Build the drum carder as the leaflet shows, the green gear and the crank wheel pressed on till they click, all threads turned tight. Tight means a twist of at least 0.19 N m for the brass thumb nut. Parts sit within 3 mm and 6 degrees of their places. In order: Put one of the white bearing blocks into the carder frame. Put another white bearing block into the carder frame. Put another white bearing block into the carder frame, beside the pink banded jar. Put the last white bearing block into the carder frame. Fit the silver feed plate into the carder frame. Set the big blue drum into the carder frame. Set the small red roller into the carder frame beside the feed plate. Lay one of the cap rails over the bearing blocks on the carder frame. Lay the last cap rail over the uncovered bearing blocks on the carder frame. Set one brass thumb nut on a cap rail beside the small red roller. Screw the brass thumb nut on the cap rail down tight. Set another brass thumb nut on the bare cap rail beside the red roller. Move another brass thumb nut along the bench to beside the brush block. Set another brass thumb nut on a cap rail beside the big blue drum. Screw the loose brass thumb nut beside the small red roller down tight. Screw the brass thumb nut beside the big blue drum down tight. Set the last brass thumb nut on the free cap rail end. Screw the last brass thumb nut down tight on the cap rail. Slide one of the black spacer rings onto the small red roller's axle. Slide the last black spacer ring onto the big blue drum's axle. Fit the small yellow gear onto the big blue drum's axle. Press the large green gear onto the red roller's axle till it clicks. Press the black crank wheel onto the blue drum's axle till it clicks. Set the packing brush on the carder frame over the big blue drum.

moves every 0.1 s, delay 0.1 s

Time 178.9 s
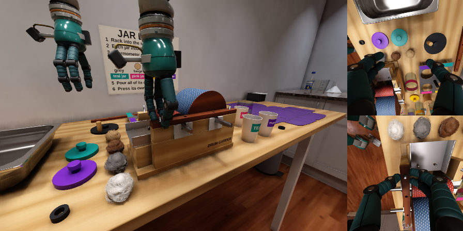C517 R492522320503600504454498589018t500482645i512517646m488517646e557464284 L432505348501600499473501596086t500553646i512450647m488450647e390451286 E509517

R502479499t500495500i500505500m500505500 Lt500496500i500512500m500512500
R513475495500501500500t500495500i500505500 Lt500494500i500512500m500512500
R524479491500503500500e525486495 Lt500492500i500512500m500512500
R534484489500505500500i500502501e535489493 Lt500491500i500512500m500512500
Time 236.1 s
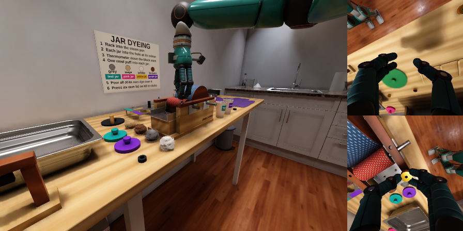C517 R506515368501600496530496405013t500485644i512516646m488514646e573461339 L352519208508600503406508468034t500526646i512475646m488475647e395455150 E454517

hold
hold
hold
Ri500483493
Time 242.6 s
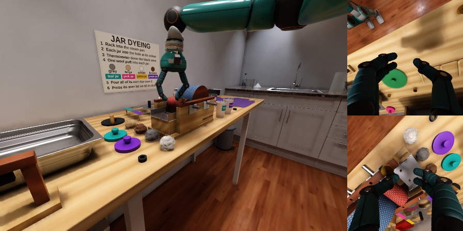C517 R498518370496600500402496482030t500478644i512525647m488526646e570461339 L352519208508600503406509468034t500526646i512475646m488475647e396455149 E454517

R511501496t500490502
R509500493
R507500492
R504500492
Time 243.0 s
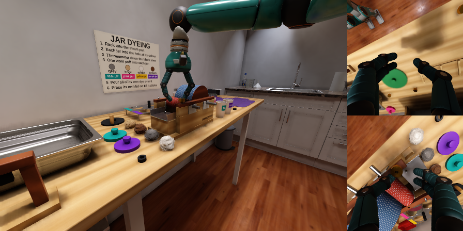C517 R502518369497600500402497482040t500468646i512525647m488526646e573460338 L352519208508600503406508468034t500526646i512475646m488475647e395455149 E454517

R503500493t500502500
R501500492t500505500
R500500492t500506499
R498500492t500507499
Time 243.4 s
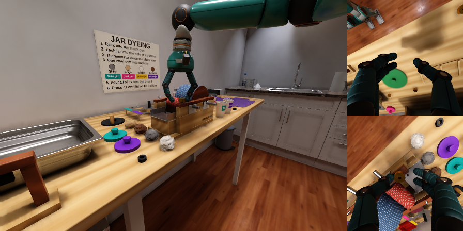C517 R504518366497600500402497482040t500469647i512525647m488526646e575460338 L352519208508600503406508468034t500526646i512475646m488475647e395455149 E454517

R497500492t500507499
R494500493t500507499
R492500495t500507499
R490499496t500507498
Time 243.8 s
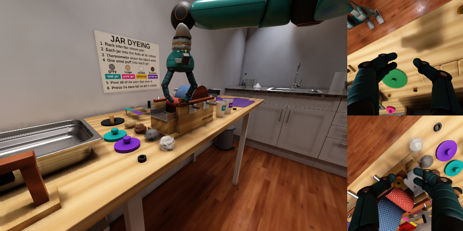C517 R502518363497600500402497482038t500471646i512525647m488526646e575460338 L352519208508600503406508468034t500526646i512475646m488475647e395455150 E454517

R489499498t500508498
R488500501
R489500504
R491500507
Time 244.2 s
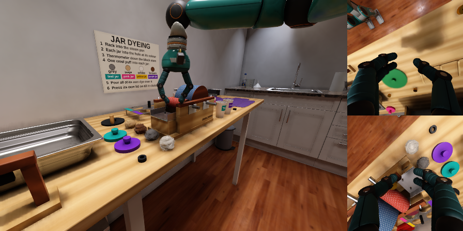C517 R498518362496600500402496482030t500478645i512525647m488526646e571461339 L352519208508600503406508468034t500526646i512475646m488475647e395455150 E454517

R493500509
R496501510t500499500
R498500510t500498501
R500500510t500496501
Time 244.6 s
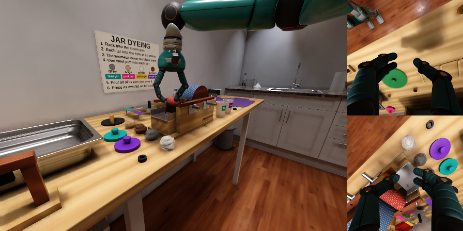C517 R496518365496600499402496482029t500479644i512525647m488526646e568462340 L352519208508600503406508468034t500526646i512475646m488475647e395455150 E454517

R503500510t500494502
R506501508t500494501
R508501507t500493501
R510501505
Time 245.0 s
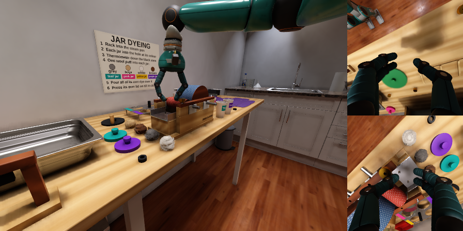C517 R497518369496600500402496482030t500479644i512525647m488526646e568462340 L352519208508600503406509468034t500526646i512475646m488475647e395455150 E454517

R511501503t500491502
R512501499t500490502
R512501496t500490502
R510501493t500492502
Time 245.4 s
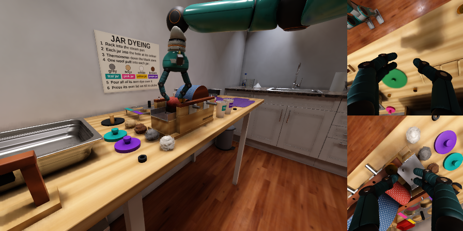C517 R501518370496600500402496482035t500474645i512525647m488526646e572461339 L352519208508600503406509468034t500526646i512475646m488475647e395455149 E454517

R507500492
R504500492t500499500
R502500493t500503500
R501500493t500505499
